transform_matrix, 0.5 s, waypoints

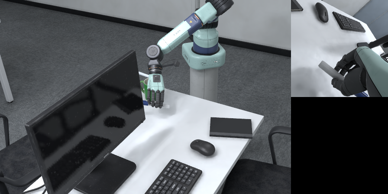R 520 -402 804, 14 -13 -98, 98 -11 15, 12, tips 16 33 124, 22 61 126, 4 60 125, -12 57 122, -28 57 109. Camera 1983 -707 1809, -83 14 -54, 21 98 -6
matrix: 0.129 0.982 0.139 0.520 0.985 -0.111 -0.130 -0.402 -0.112 0.153 -0.982 0.804; gripper: 0.012; thumb: 0.016 0.033 0.124; index: 0.022 0.061 0.126; middle: 0.004 0.060 0.125; ring: -0.012 0.057 0.122; little: -0.028 0.057 0.109

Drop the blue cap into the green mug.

matrix: -0.066 0.944 0.323 0.497 0.912 0.189 -0.364 -0.310 -0.405 0.270 -0.873 0.835; gripper: 0.000; thumb: 0.018 0.056 0.115; index: 0.021 0.047 0.121; middle: 0.004 0.056 0.123; ring: -0.012 0.053 0.120
